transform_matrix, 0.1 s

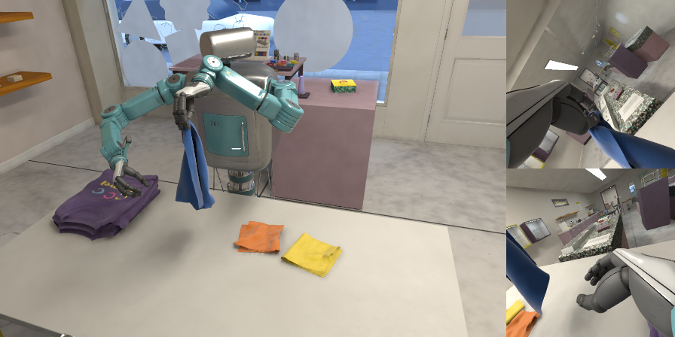R 592 -122 981, 1 91 -42, 100 -1 0, 30, tips 15 25 124, 21 69 125, 4 70 125. L 623 102 1241, 53 15 -83, -85 10 -52, 0, tips 17 -45 122, 24 -57 125, 4 -53 123. Base. Camera 1458 608 1618, -82 -31 -48, -33 94 -4
right matrix: 0.006 1.000 0.007 0.592 0.420 -0.009 0.908 -0.122 0.908 -0.002 -0.420 0.981; gripper: 0.030; thumb: 0.015 0.025 0.124; index: 0.021 0.069 0.125; middle: 0.004 0.070 0.125
left matrix: -0.006 -0.846 0.532 0.623 -0.984 0.101 0.149 0.102 -0.180 -0.523 -0.833 1.241; gripper: 0.000; thumb: 0.017 -0.045 0.122; index: 0.024 -0.057 0.125; middle: 0.004 -0.053 0.123
base: 0.000 0.000 0.000

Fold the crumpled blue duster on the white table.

right matrix: 0.007 1.000 0.007 0.592 0.422 -0.009 0.906 -0.120 0.907 -0.003 -0.422 0.981; thumb: 0.015 0.024 0.124
left matrix: -0.007 -0.847 0.532 0.623 -0.984 0.100 0.146 0.104 -0.177 -0.522 -0.834 1.240; thumb: 0.019 -0.070 0.109; index: 0.020 -0.037 0.115; middle: 0.005 -0.048 0.120
base: 0.000 0.002 0.000
